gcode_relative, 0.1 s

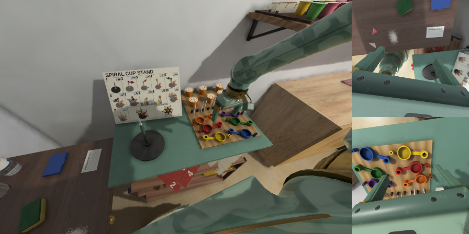R 375 -355 191, 0 0 -100, 0 100 0, 100. L 362 387 346, 0 0 -100, 89 -45 0, 110. Base. Camera 125 -27 577, 62 -24 -75, -36 -93 0

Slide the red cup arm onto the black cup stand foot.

T1 G91 G1 X2.2 Y1.0 Z-3.3
